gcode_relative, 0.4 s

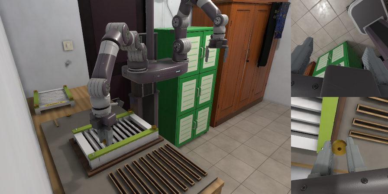R 404 -573 154, 0 1 -100, 92 40 1, 26. L 328 209 354, 0 0 -100, -71 -70 0, 94. Base. Camera 982 -780 592, -75 53 -39, 58 81 -2

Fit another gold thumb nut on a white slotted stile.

T1 G91 G1 X-7.5 Y-12.9 Z0.3 A0.0 B-0.1 C43.2 S0.0
